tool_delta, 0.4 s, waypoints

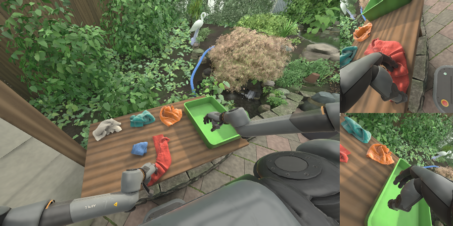R 246 572 421, 0 100 0, -33 0 94, 45, tips 16 16 124, 26 77 125, 6 78 125, -15 78 121. L -112 715 160, -10 98 -18, -42 -21 -88, 76, tips 16 0 123, 28 -92 125, 6 -92 125, -17 -93 121. Base. Camera 746, 0 73 68, 100 0 0

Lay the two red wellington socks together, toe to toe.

R500500500500500500501t500500500i500500500m500500500r500500500 L504514507502501497501t500500500i500499500r500499500 B500500500
